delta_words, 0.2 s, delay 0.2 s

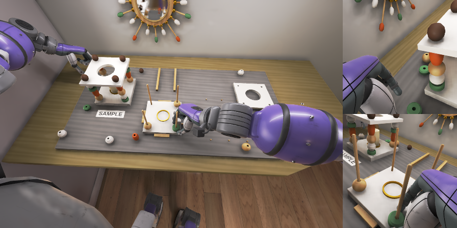R 21 448 217, -38 92 -13, -34 -1 94, 18, tips 15 23 124, 15 69 126, 7 44 65, -10 42 57. L -372 432 494, 25 95 -21, -64 0 -77, 24, tips 15 -20 125, 15 -73 125, 6 -44 74, -10 -40 66. Base. Head 20 59. Camera 492, 0 86 52, 100 0 0

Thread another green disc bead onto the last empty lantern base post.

R right 1 up 2 open 5t500496500i500505500m500499508r500498508 L right 0 open 1t500500500i500500500m500500500r500500499 B500500500 E500499
